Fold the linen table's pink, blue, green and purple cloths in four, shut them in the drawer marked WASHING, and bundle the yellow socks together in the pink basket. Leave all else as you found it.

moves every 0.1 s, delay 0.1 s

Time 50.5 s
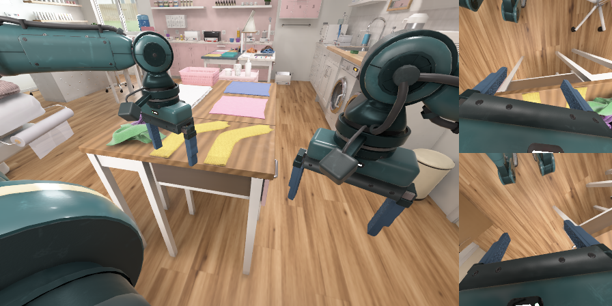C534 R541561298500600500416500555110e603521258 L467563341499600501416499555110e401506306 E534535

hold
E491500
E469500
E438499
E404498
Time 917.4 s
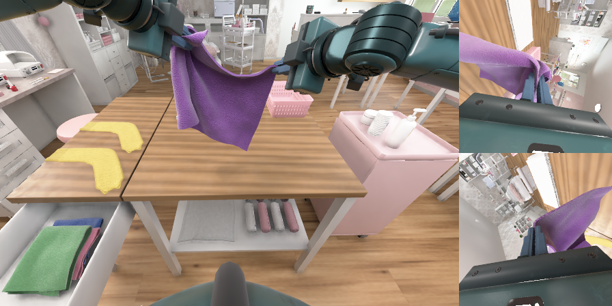C539 R526528362464539585483587453003e614522287 L478517362531545584519411541007e394510286 E500540

R503495495498496490500 L494517494494497488500
R502495495498496491500 L494517494494497488500
R502497496498497493500 L496513495495498490500e491508494
R502497498499498494500 L497509496496498493500
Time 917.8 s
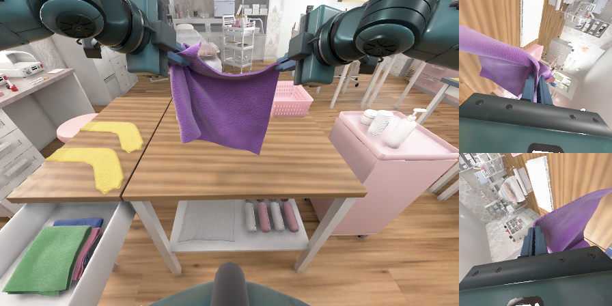C539 R527526360465546582497587450003e614519287 L475524360536546581503413548007e389515284 E500540

L499504498498499497500
Re500497499
hold
hold
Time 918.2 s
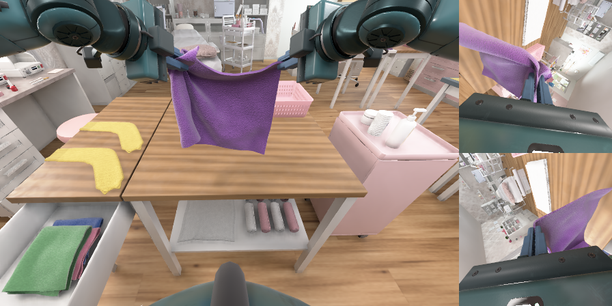C539 R528525360466547581500587450003e614518286 L475525359536546581500413550007e389515283 E500540

hold
hold
hold
hold
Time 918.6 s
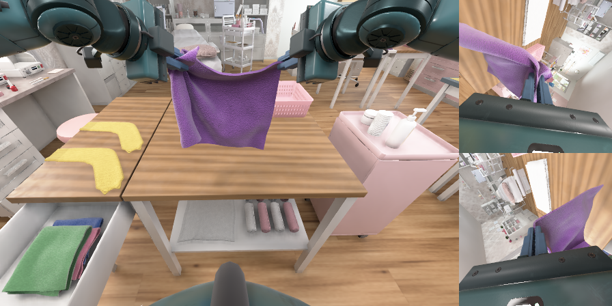C539 R528525360466547581500587450003e614518286 L475525359536547581500413550007e389515283 E500540

hold
hold
hold
hold
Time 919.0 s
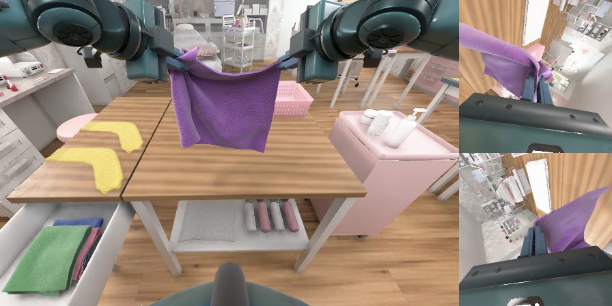C539 R528525360466547581500587450003e614518286 L475525359536547581500413550007e389515283 E500540

hold
hold
hold
hold
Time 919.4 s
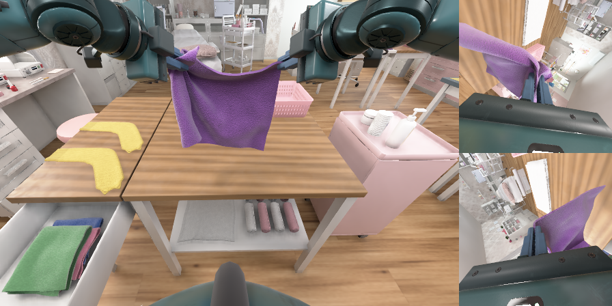C539 R528525360466547581500587450003e614518286 L475525359536547581500413550007e389515283 E500540

hold
hold
hold
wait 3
R500494500500501499500 L502502500500498497500
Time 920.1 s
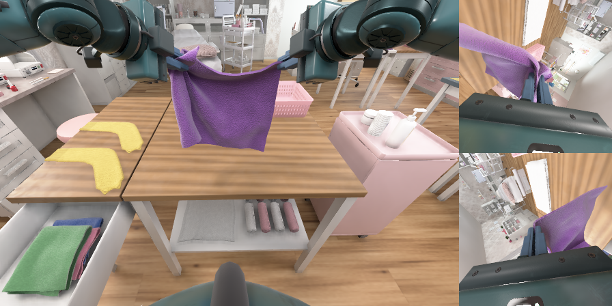C539 R528525360466547581500587450003e614518286 L475525359536547581500413550007e389515283 E500540

R500486501501502498500 L506503501499497493500
R499478503502504497500 L509505501498496490500
R500474504502506497500 L511506502498494488500
R500472504502507497500 L512506502499493487500
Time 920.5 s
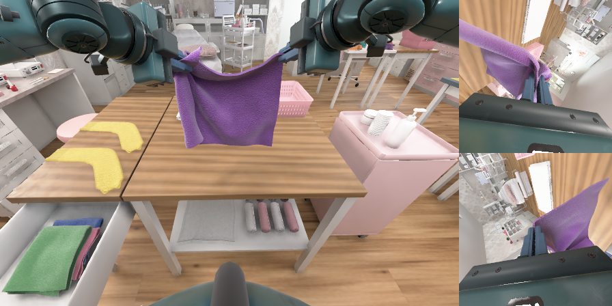C539 R528519361471546584500588452003e610513288 L478527360537544582488415551007e390517286 E500540

R500472503502507497500e486480503 L512505502499493487500
R500473503503506497500e486480502 L513505502498494487500
R500475504503506496500 L512505502498494487500
R500477505503506496500 L512504502499493487500
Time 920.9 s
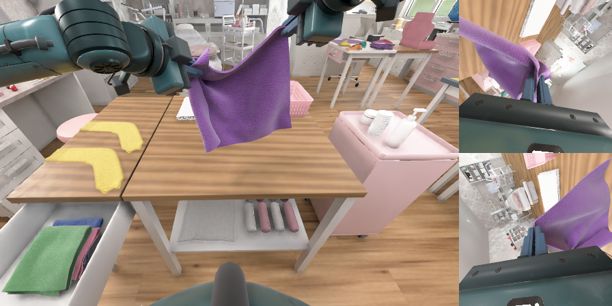C539 R528507362481544588500589455003e605506289 L483529361537538585467420550007e393521290 E500540

R500478504503507497500 L512503503499493487500
R500479504503507497500 L512502503498494487500
R500481504502506496500 L511501502498494487500
R500482504502505497500 L511501502499495487500
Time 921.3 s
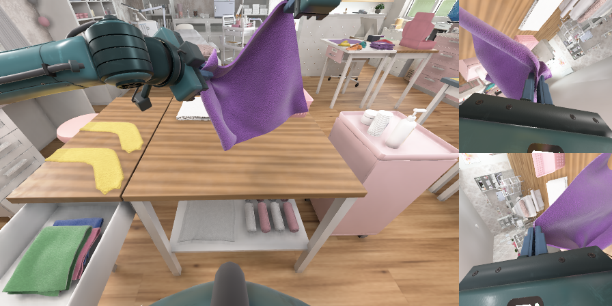C539 R527498364492542591500591458003e598500290 L488530362536533588448429548007e398524295 E500540

R500483504502505498500 L511501502501496486500
R499484504502505498500 L511500502501496486500e507510507
R499485504502505498500 L510500502501497486500
R499485504502505498500 L511500502501497486500
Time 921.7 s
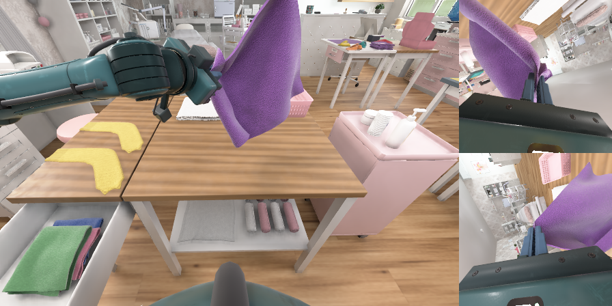C539 R527491366500540592500592460003e593496291 L493530363536525590432441543007e401529298 E500540

R498485504502504498500e487488499 L511500502502497485500
R497486504502504498500 L511499503502497485500
R497486503503505498500 L510499503501498486500
R496487503502505498500 L510499502501498486500
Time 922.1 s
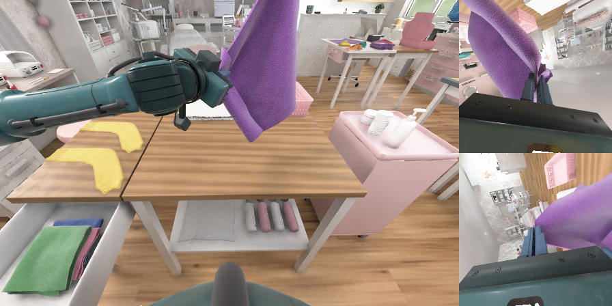C539 R526485368507537593500593463003e587492291 L498530364537514592419456539007e405536301 E500540

R496488504502504498500 L510499502502497486500
R496489504502504498500 L510499502502497486500
R496489504502505498500 L510499502501497486500
R495490504502505498500 L510498502501497486500e514513506
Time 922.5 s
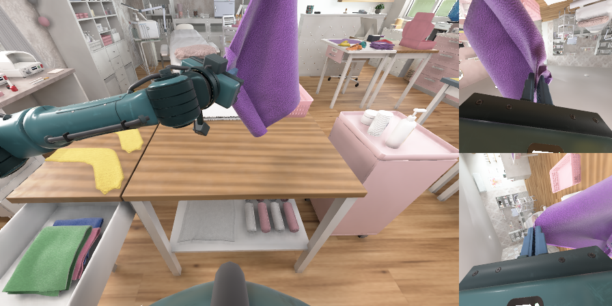C539 R525480370514534593500594465003e580489291 L502530365536505593411472535007e410543304 E500540

R495491505502504498500 L510497503502497485500e516512506
R495492505503504499500 L510497503502497486500e515514505
R495493504503504499500 L509497502501498486500
R496495503502504498500 L507498502501498489500
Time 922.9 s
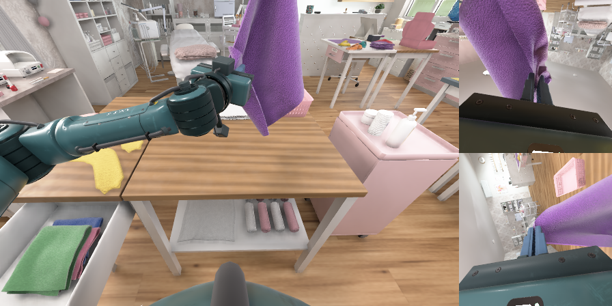C539 R522476372521531593500595468003e574487292 L507528366532495595406491532007e417549306 E500540

R497498502 L505499501501498492500
R498499501
hold
hold
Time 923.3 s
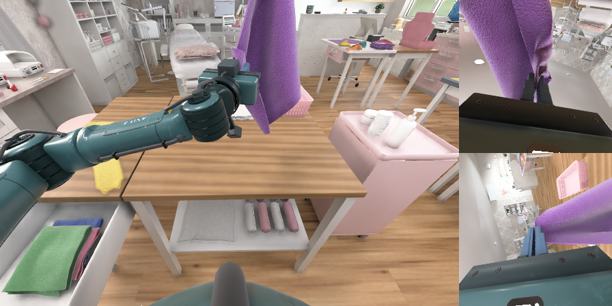C539 R521476372524530592501595469003e572486292 L509528366530491595405500530007e419551307 E500540

hold
hold
hold
hold
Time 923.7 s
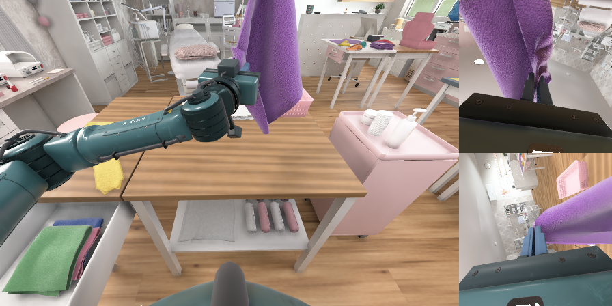C539 R521476372524530592501595469003e572486292 L509528366530491595405500530007e419551307 E500540

hold
hold
hold
hold
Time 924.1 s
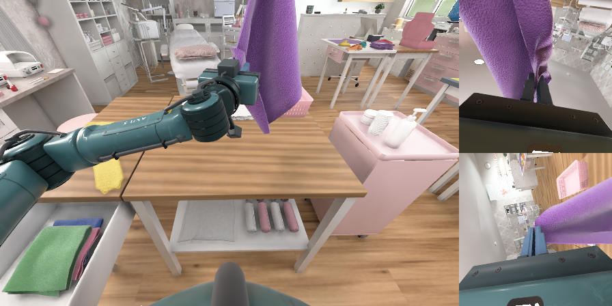C539 R521476372524530592501595469003e572486292 L509528366530491595405500530007e419551307 E500540

hold
hold
hold
hold
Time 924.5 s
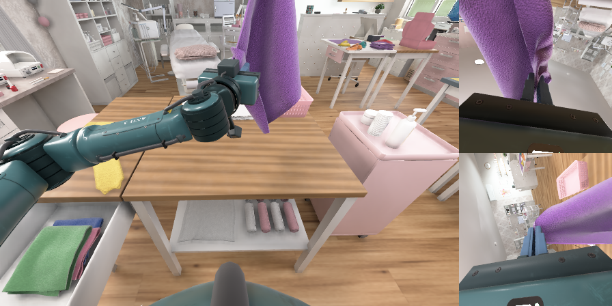C539 R521476372524530592501595469003e572486292 L509528366530491595405500530007e419551307 E500540

hold
hold
hold
hold
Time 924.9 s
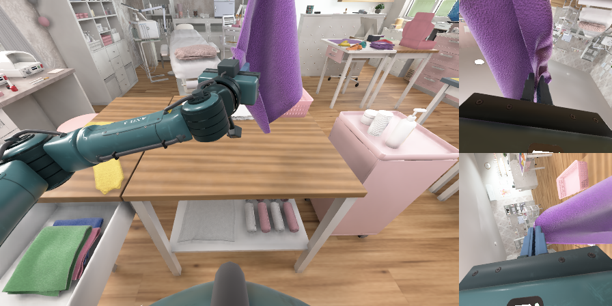C539 R521476372524530592501595469003e572486292 L509528366530491595405500530007e419551307 E500540

hold
hold
hold
hold
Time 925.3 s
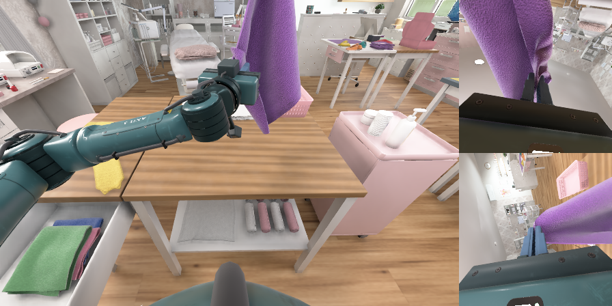C539 R521476372524530592501595469003e572486292 L509528366530491595405500530007e419551307 E500540

hold
hold
hold
hold
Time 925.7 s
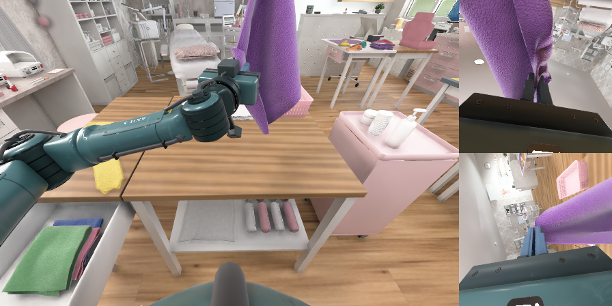C539 R521476372524530592501595469003e572486292 L509528366530491595405500530007e419551307 E500540

hold
hold
hold
hold
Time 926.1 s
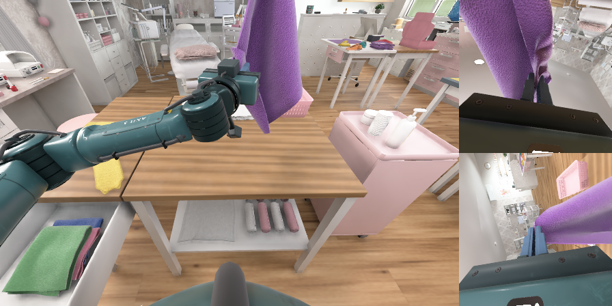C539 R521476372524530592501595469003e572486292 L509528366530491595405500530007e419551307 E500540

hold
hold
hold
hold
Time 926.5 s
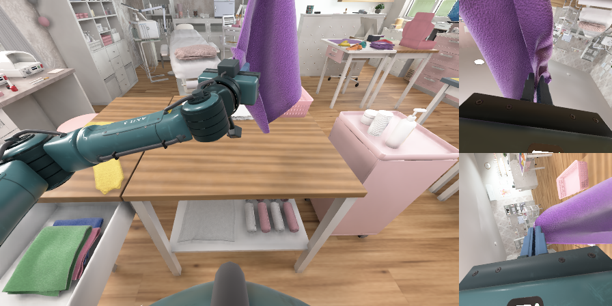C539 R521476372524530592501595469003e572486292 L509528366530491595405500530007e419551307 E500540

hold
L500500500500500500529
hold
hold
hold
